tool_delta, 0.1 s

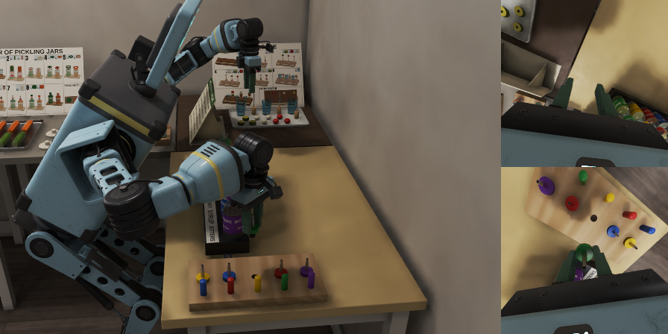R 10 718 1076, 0 100 0, -63 0 -78, 31. L 1 601 1788, 0 100 -1, 33 -1 -94, 42. Base. Camera 861, 0 46 89, 100 -1 0

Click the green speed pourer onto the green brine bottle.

R470475463500499500469 L500500500 B500500500
